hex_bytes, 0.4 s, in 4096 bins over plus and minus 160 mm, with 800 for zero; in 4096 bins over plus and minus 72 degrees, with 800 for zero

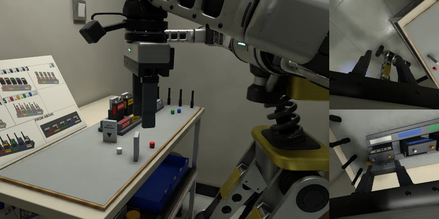R -65 243 1266, 0 100 0, -34 0 -94, 44. L -30 140 446, 0 100 0, -32 0 95, 54. Base. Camera 1180, 1 28 96, 100 -4 0

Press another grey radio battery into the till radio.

803802880800800800B0580080080080080080081E800800800
